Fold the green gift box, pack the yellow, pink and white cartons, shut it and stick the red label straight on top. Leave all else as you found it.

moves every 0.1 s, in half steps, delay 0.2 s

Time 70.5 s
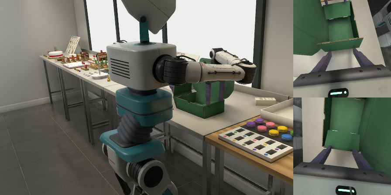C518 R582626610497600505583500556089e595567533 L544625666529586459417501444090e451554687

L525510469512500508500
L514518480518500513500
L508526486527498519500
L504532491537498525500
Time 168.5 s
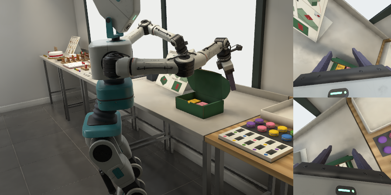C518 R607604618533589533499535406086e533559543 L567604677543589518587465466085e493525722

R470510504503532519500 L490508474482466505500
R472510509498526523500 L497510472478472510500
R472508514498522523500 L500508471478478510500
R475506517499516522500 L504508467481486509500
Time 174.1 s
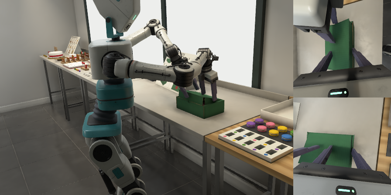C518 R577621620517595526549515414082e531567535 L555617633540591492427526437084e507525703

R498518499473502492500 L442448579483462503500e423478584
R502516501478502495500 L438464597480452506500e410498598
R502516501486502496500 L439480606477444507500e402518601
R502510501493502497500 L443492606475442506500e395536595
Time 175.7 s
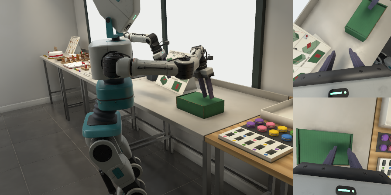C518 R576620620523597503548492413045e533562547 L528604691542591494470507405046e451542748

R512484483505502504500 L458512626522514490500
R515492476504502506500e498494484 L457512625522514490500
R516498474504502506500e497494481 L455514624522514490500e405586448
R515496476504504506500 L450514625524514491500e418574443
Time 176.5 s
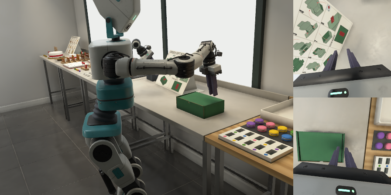C518 R581614611515598509545501411022e533559542 L510609745556582509454540421040e406584735

R514488478504502506500 L459514624526514490500e478520470
R515490476504502506500 L457512623528514491500e488516479
R515492476504502506500 L457510625528512491500e496512489
R515492476504504506500 L457510623526512492500e506508501
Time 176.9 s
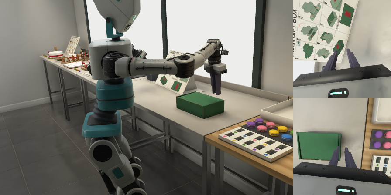C518 R584612606510599513544507410022e533558539 L500613772564575517449557436040e398590726

R515494476504504506500 L455508624525510494500e514504508
R515494476506502507500 L451506623527510494500e521502516
R515490476506502507500 L451506623527508494500e528498521
R514488478504502506500 L454506622527508494500e537494530
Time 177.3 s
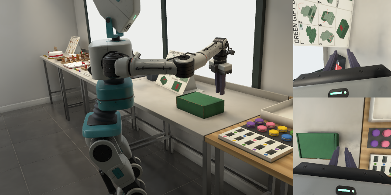C518 R588610601505599516541513410022e532558538 L490615799570567524448571452040e399592726

R514488480504502506500 L462510614527510493500
R513492482504502506500 L472514606530510492500
R508494486 L484510574522506495500
L497502531
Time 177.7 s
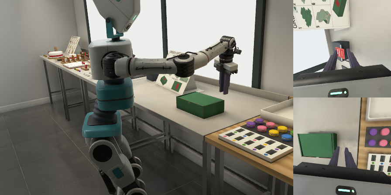C518 R591608596500598520539518410022e532557537 L480618825576558530449581471040e407591732

hold
L502496501502500501500
hold
hold
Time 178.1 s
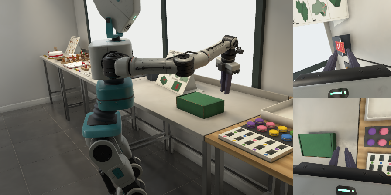C518 R592607595500598520539519410022e532556538 L479619831577555533450584478040e413590736

hold
hold
L531522505500496500500
L559542511500492500500
L554536511
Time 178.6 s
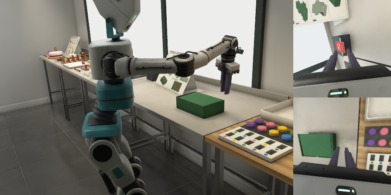C518 R592607595500598520539519410022e532556538 L480619832577555533450584478040e413589736

L529520509
L511508505
hold
hold
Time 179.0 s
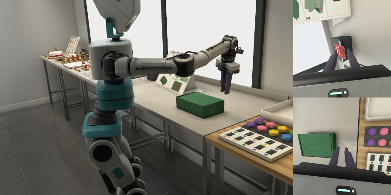C518 R592607595500598520538519410022e532556538 L490626834576555536451584477040e418591737

hold
L500500500500498500460
hold
L498500499500500500500
hold
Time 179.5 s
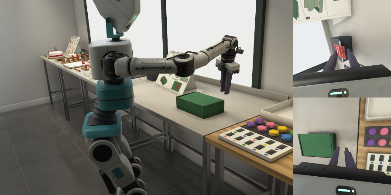C518 R592607595500598520538519410022e532556538 L490626834576555536451584477040e418591737

hold
hold
hold
hold
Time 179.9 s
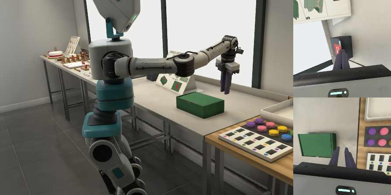C518 R592607595500598520538519410022e532556538 L490626834576555536451584477000e418592737

L502494501499500502500
L505486502498500504500
L508474506498500505500
L512468508495500506500
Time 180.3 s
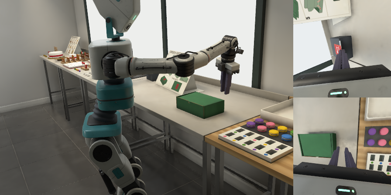C518 R592607595500598520539519410022e532556538 L490625834575555536450583477000e418591737

L514462508494500508500
L515456507496500509500
L511450505497500507500
L505446502497500507500
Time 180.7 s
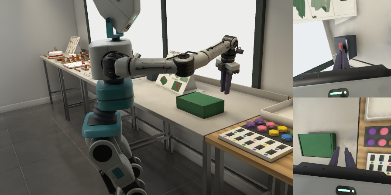C518 R592607595500598520538519410022e532556538 L492618835572561534445579474000e420585741

L491444496496500509500
L482448485496498509500
L493458453498498505500e469514486
L509466421500498504500e455534473
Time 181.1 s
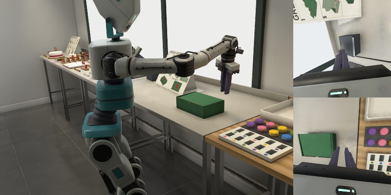C518 R592607595500598520539519410022e532556538 L492606835568566532440575472000e421577744

L520472402499498506500e453534468
L530480386498498505500e458530468
L537488374e463528470
L541492369497500503500e471522476
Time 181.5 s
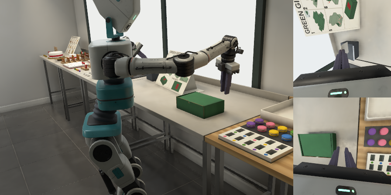C518 R592607595500598520538519410022e532556538 L494598817564569534437572470000e412581739

L547494372495500502500e482510485
L551498372494502504500e494506493
L555502373494502504500e503496503
L557502374495502502500e510490511
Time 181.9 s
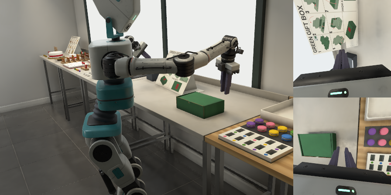C518 R592607595500598520538519410022e532556538 L503596789562571533436570468000e406586734

L560502376495502502500e523480521
L562502377494500504500e535468534
L563502379e552454541
L562502381497500503500e567438546
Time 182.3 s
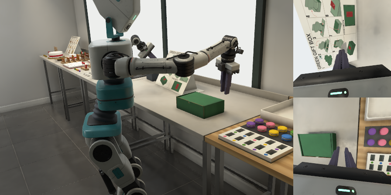C518 R592607595500598520538519410022e532556538 L516597762560574532435568466000e408584736

L562500381497498503500e585418549
L562498381497498503500
L559498380497500503500
L555498378495500502500
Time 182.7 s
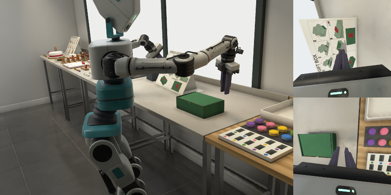C518 R592607595500598520539519410022e532556538 L529597736558575531434566464000e423570746

L553496377495498502500e643376484
L554494375e648382459
L552494374e644404438
L549498373497500501500e637426421
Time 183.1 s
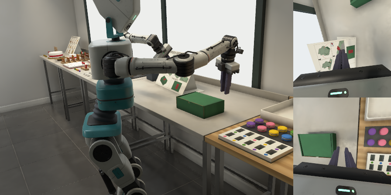C518 R592607595500598520539519410022e532556538 L541596710556577531433564462000e452543748

L549498373496500500500e625442407
L549500373496500498500e613460400
L548504375e601474394
L550508375498500499500e590488389
